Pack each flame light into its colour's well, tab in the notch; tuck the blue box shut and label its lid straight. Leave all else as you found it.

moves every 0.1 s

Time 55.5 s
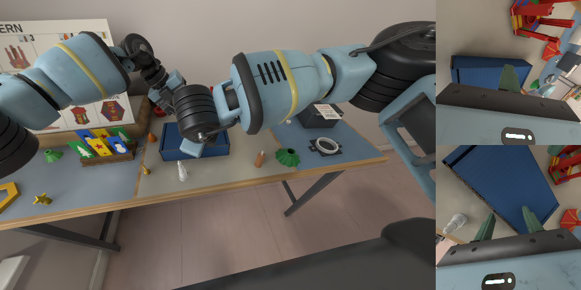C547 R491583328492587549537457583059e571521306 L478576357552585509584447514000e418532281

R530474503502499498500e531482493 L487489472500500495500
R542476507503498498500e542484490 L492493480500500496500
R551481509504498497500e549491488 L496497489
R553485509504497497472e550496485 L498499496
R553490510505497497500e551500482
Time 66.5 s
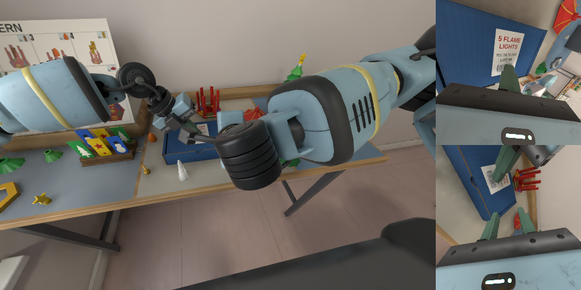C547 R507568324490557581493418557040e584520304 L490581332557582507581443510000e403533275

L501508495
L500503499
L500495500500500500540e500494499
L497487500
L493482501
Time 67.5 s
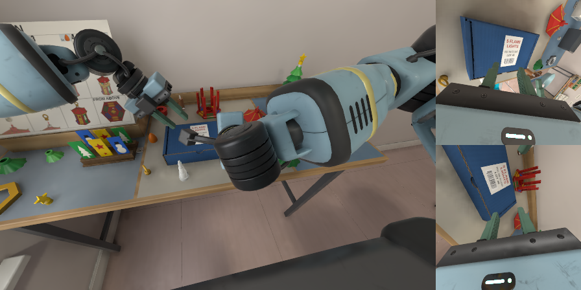C547 R507569325490557581493418557040e584520304 L475567334557582507581443510040e397528270

L484489503
L492495501
hold
hold
hold
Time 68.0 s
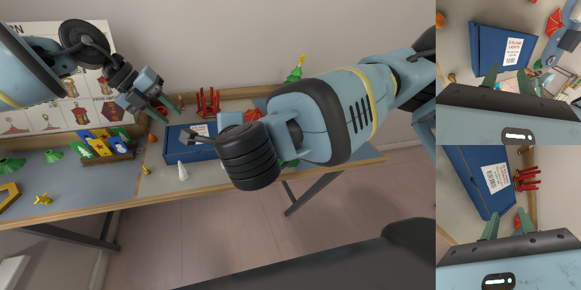C547 R507569325490557581493418557040e584520304 L471565335557582507581443510040e395527269

hold
hold
hold
hold
hold
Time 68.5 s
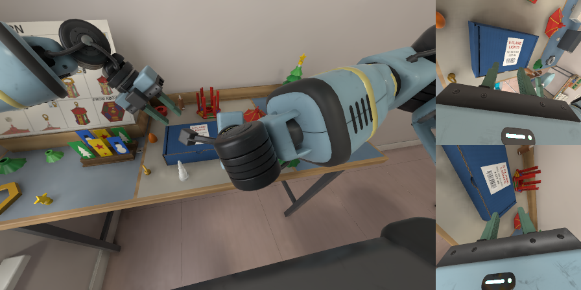C547 R507569325490557581493418557040e584520304 L471565335557582507581443510040e395527269

done
